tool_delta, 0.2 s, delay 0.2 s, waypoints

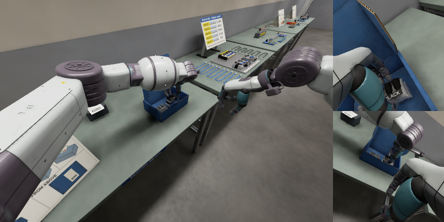R 267 375 401, 0 100 -1, -60 1 80, 16, tips 21 33 153, 23 83 155, 9 55 93. L 38 519 678, 0 100 0, 70 0 -72, 46, tips 21 -20 153, 30 -86 154, 6 -87 154. Base. Camera 585, 0 70 71, 100 0 0

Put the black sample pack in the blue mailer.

R500499501500500500499t500500500i500500500m500500500 L499499511500501502485t500491499i500506499m500503499 B500500500
